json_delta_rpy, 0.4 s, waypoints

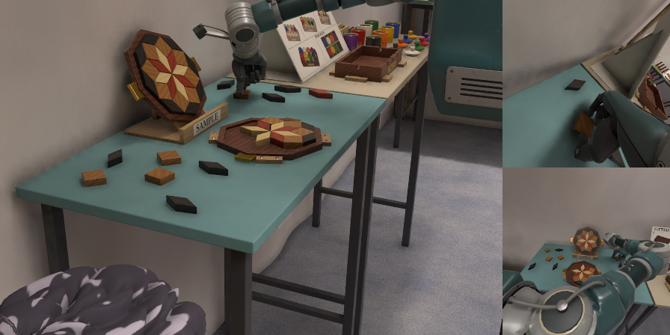R 627 -404 7, 1 0 -100, 24 -97 0, 20, tips 16 21 107, 17 69 108, 7 43 75, -10 40 66, -21 39 59. Base. Camera -24 1041 479, 37 -85 -39, -92 -40 1

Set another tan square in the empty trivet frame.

{"arm": {"position": {"x": 0.3, "y": -0.3, "z": 1.9}, "grip": 0.05, "thumb": {"thumb_x": 0.9, "thumb_y": 6.4, "thumb_z": -2.3}, "index": {"index_x": 1.2, "index_y": -7.4, "index_z": -3.4}, "middle": {"middle_x": 0.0, "middle_y": 0.1, "middle_z": -4.2}, "ring": {"ring_x": 0.0, "ring_y": 0.0, "ring_z": -3.0}, "little": {"little_x": 0.0, "little_y": 0.0, "little_z": -3.0}}, "base": {"forward": -0.7, "left": -0.4, "turn_left": 0.0}}
